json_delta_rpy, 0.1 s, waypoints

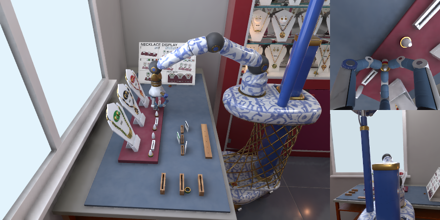R 625 101 907, -2 3 -100, 99 16 -2, 17, tips 0 -16 132, 15 8 132, -15 7 132. Base. Camera 511 1184 1602, 5 -83 -55, -100 -6 -1

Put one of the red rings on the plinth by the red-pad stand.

{"arm": {"position": {"x": -0.3, "y": -0.5, "z": -15.2}, "rotation": {"roll": 0.0, "pitch": -0.1, "yaw": 0.0}, "grip": 0.02, "thumb": {"thumb_x": 0.0, "thumb_y": 4.7, "thumb_z": -2.6}, "index": {"index_x": -8.1, "index_y": -3.8, "index_z": -4.6}, "middle": {"middle_x": 7.9, "middle_y": -4.1, "middle_z": -5.3}}, "base": {"forward": 0.2, "left": -0.4, "turn_left": 0.0}}
